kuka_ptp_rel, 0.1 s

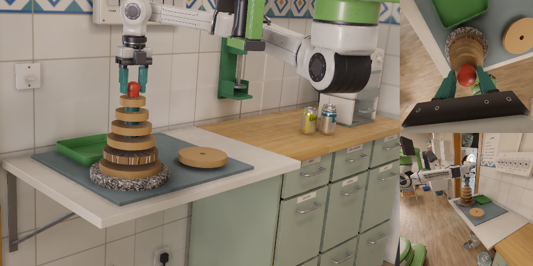R joints -1 97 -88 60 -85 95 48, 835 342 287, 0 0 -100, 22 -97 0, 49. Torso joints 514. Base. Camera -682 730 586, 90 -36 -26, -35 -93 7

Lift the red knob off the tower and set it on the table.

PTP_REL {A1 0.01, A2 0.19, A3 -0.28, A4 0.01, A5 0.27, A6 -0.14, A7 11.43}
GRIP(30.9)
